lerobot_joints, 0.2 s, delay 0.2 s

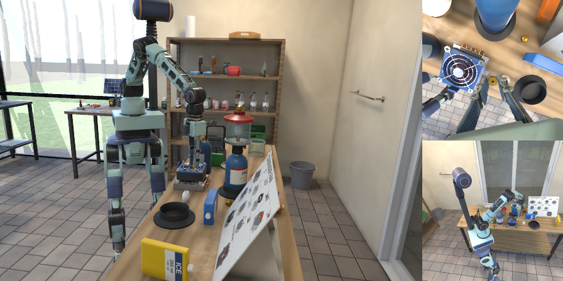R joints -4 51 22 81 -22 53 -66, 587 177 155, 0 -1 -100, 99 14 0, 25. Torso joints 444. Base. Camera 1715 -202 573, -90 36 -26, 37 93 3
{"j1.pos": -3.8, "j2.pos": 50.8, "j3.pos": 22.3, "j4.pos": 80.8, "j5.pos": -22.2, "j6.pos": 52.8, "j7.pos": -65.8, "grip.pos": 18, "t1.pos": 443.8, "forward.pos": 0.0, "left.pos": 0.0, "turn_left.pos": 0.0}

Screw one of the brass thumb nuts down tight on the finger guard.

{"j1.pos": -3.2, "j2.pos": 50.7, "j3.pos": 29.1, "j4.pos": 84.3, "j5.pos": -28.6, "j6.pos": 52.6, "j7.pos": -88.0, "grip.pos": 13, "t1.pos": 443.8, "forward.pos": 0.0, "left.pos": -0.1, "turn_left.pos": 0.0}
